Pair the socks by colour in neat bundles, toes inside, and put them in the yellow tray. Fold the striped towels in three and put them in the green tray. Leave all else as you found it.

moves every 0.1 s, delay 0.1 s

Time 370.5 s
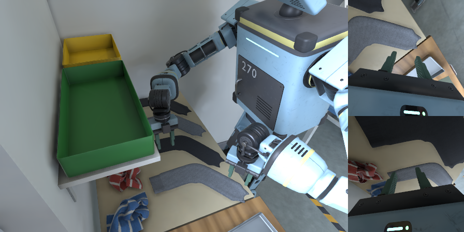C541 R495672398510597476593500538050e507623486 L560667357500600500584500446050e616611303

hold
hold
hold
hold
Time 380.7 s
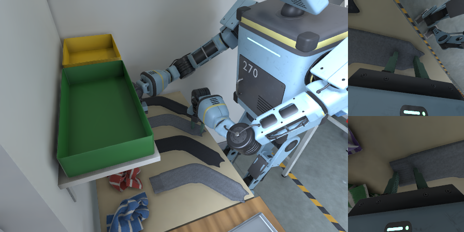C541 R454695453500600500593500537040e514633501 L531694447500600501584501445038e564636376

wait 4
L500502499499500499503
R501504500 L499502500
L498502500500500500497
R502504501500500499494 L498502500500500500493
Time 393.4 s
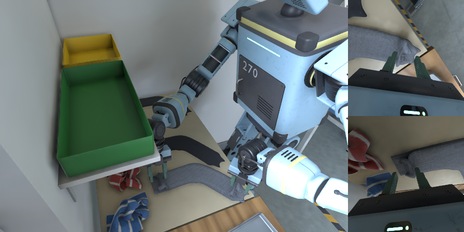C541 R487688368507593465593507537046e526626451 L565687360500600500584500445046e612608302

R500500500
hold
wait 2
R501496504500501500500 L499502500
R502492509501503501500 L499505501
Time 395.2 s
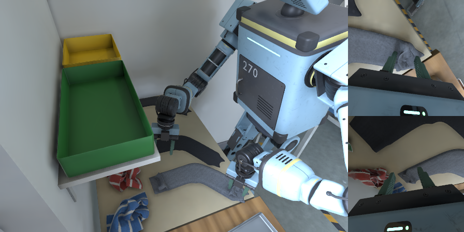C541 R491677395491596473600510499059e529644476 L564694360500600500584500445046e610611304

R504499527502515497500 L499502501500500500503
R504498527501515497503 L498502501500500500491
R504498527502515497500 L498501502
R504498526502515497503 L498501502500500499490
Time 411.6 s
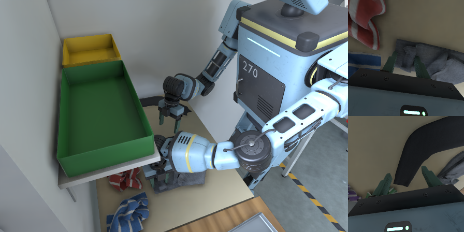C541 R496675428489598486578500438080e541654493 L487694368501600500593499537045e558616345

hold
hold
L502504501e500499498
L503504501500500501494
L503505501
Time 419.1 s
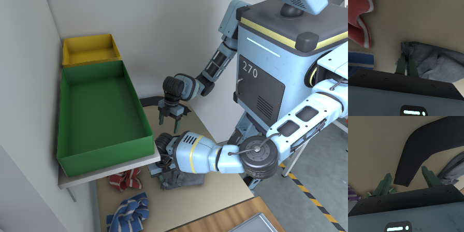C541 R496675428489598486578500438080e541654493 L492693370498600499593503537006e562616339

L504491501499500504500
L506490501498500504500
L507490502498501505500
L508489502498501505500
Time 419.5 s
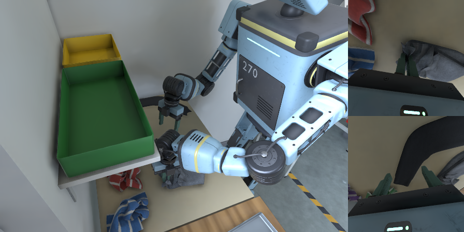C541 R496675428489598486578500438080e541654493 L494689370491600497593509536006e565615333

L510489503499500505500e507494486
L511489504499500506500
L513489503498501506500
L514489504498501506500
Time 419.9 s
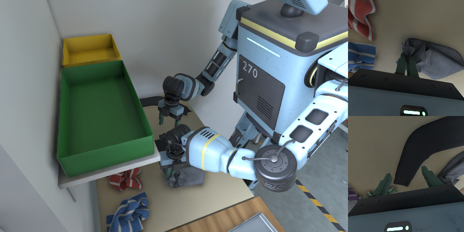C541 R496675428489598486578500438080e541654493 L498684372482598494592519535006e569613327

L515490505498501506500
L517492505498501506500e513505491
L517493505498501507500e516511492
L517494505497500507500e517515494
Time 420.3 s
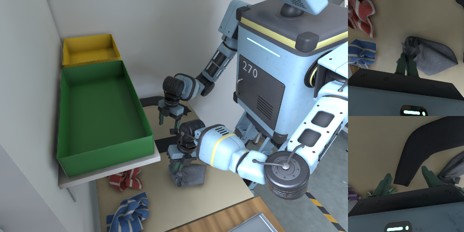C541 R496675428489598486578500438080e541654493 L505679374472596491590529533006e575614323

L517496505497500507500e517518496
L517498505498501507500e518518497
L517500505498501507500e519519499
L516501505498501507500e519519501
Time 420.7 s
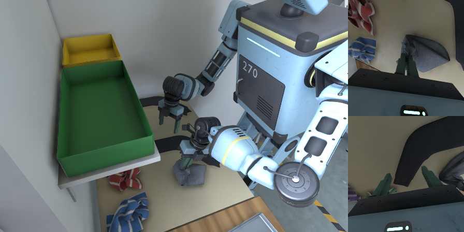C541 R496675428490598486578499438080e541654493 L513678376462592488586540531006e583622322

L515503505498501507500e519520502
L514505504497501507500e519520504
L513506504497500506500e520520505
L511506503498500506500e520518506
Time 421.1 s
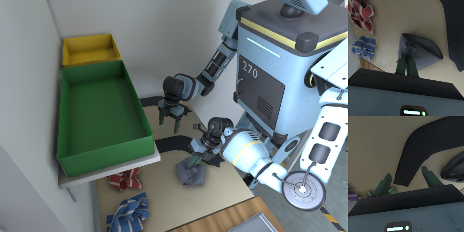C541 R496675428489598486578500438080e541654493 L519679378453587485582550528006e591631323

L510508503498501506500e518515504
L508508502498501506500e516513504
L506508502499500505500e515511504
L505508502499500505500e513510504
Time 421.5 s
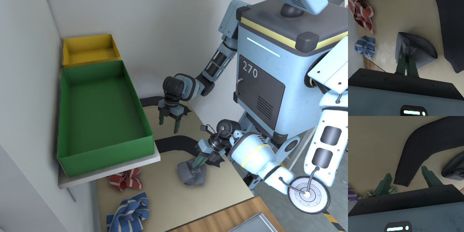C541 R496675428490598486578499438080e541654493 L523682379445582482578558526006e599637325

L505508502498501504500e512509504
L504507502499501504500e512509505
L502505501499500504500e511508505
L502506500499500502500e509507504
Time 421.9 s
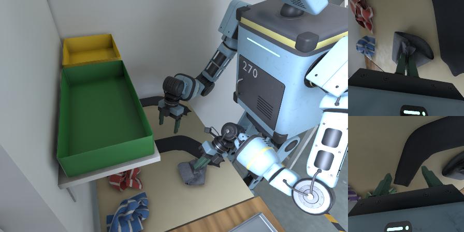C541 R496675428489598486578500438080e541654493 L525685380440578481574563524006e604641327

Le505504503
L500501500500500501500
L500500500
hold
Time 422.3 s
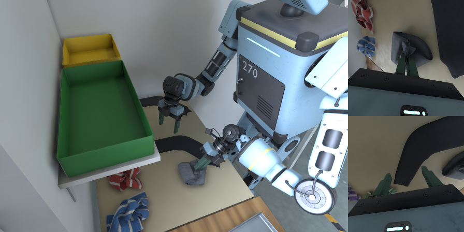C541 R496675428489598486578500438080e541654493 L525686380439576481573564524006e606642328

hold
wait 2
L502501501
L505502501e507504503
L507503501e511507504
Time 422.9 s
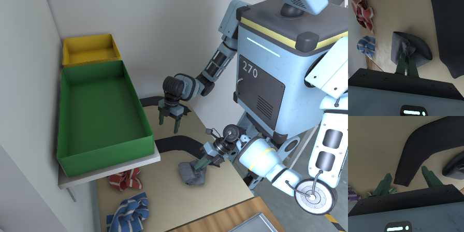C541 R496675428489598486578500438080e541654493 L526687380439576480573564524006e607643329

L506503502e511507505
L505502501e509506505
L503500501500500500506e508504504
Le507505504
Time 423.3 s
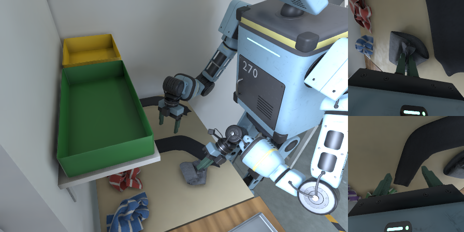C541 R496675428489598486578500438080e541654493 L529688381439577481573564524007e611645331

L501499500500500500504
L501499500e506504504
L499498500500500500508e507505506
L500499501e506505506
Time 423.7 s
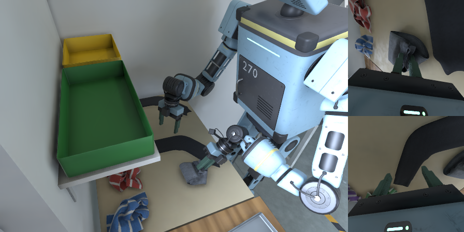C541 R496675428489598486578500438080e541654493 L529687381439577481573564524023e614647333

L501498500e505504505
L503496501e507504504
L505494502e508504505
L508490502e511506506
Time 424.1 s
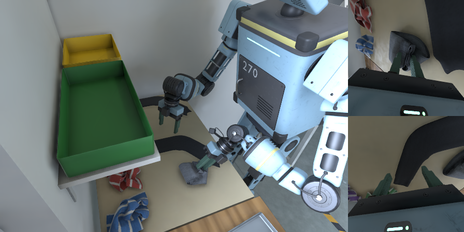C541 R496675428489598486578500438080e541654493 L530686381439577481573564524024e616649335

L511486502499500501504e514507508
L510485502e515507510
R500499500500500500505 L507485500500500500505e512505509
R501500498500501500500 L505487497500502498500e506501501
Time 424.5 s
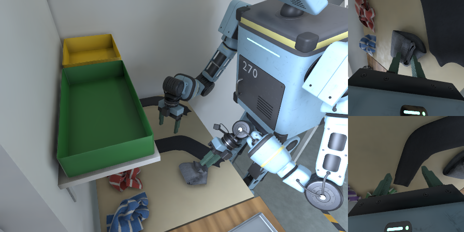C541 R496675428489598486578500438080e541654493 L534680382439576480573565523030e622652339

R502501495500502500507 L504489494500504497500
R503499491500504501500 L504489490500507495500
R504498487499506502505 L505489486500510492505
R506499483498507502500 L507490483501513490500
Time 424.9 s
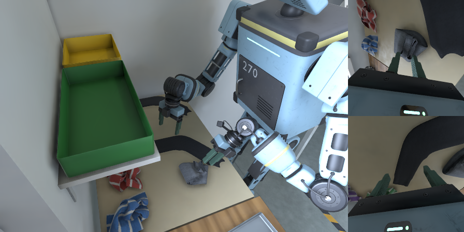C541 R497675426488598486575500434095e542654490 L536675379442580486578559517035e622648333

R507499481498508502505 L509490481501514488500
R508499478498509502500 L509490480501515488500
R508499477498509502505 L509492479500515488505
R509499477498508502500 L510494479500514489500e499474474
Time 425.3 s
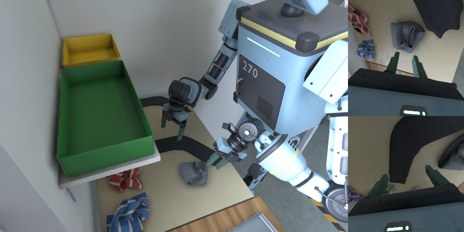C541 R500674417483597485566500425105e546655483 L540670370455589498589545500040e622638320

R508499478499508502505 L510495480501513489500e501474477
R508499478499508502500 L511495479499512490500e502477481
R508499478498507502500 L512495478497512491500
R509502479499505502500 L514497476497512491500
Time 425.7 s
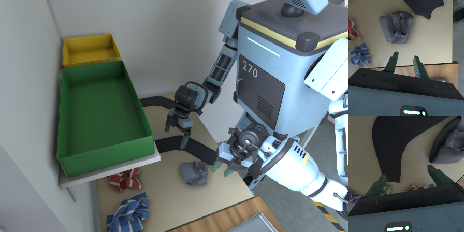C541 R504674407478596485557500418110e549655475 L545668361470595505593530481040e623627311

R509501478499505502500 L514496473497512491500
R510502476499505502500 L515497471496512490500
R511503475499505502500e503496486 L516497472496512490500
R511504475498504502500e496495490 L515497473496511491500
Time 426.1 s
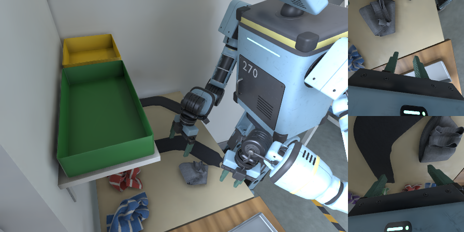C541 R509675397474595485550500413110e552653468 L552666349485599504591516463040e626618306

R510505476499504502500e493494491 L514497475497510492500
R509505478499503502500e492493491 L513497478497509493500
R508503481499503501500e492493492 L511498481498507495500
R507503486499502501500e494495494 L508499487498505496500
